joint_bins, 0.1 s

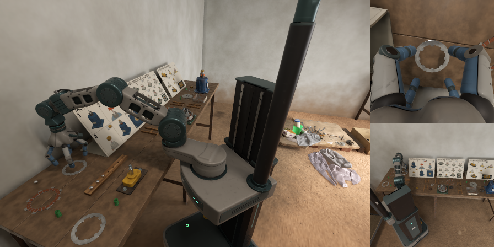R joints 53 -25 50 61 1 69 -37, 601 -378 64, 0 0 -100, 99 13 0, 101, tips 0 -60 158, 60 0 158, 0 60 158, -60 0 158. Torso joints 566. Base. Camera 400 464 617, -39 -78 -49, -89 45 -1

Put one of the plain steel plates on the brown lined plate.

128 128 130 129 128 125 128 161 128 128 128 128 128 128 128 128 128 128 128 128 128 128 128 128
